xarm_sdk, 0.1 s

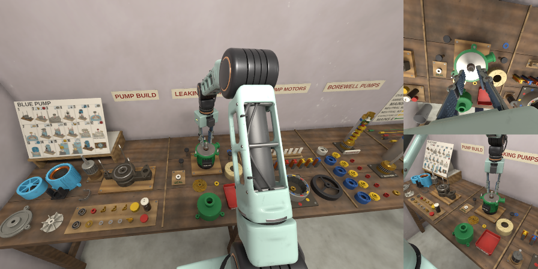R 597 -19 193, 0 -1 -100, 30 -96 1, 34. Base. Camera 2 119 779, 73 -14 -66, -19 -98 0
arm.set_servo_cartesian([597.4, -18.7, 193.3, 179.6, 0.3, 17.2])
arm.set_gripper_position(208)
base.move(0.0, 0.0, 0.0)

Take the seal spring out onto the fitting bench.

arm.set_servo_cartesian([597.4, -18.7, 171.3, 179.8, 0.3, 17.2])
base.move(-0.1, 0.0, 0.0)
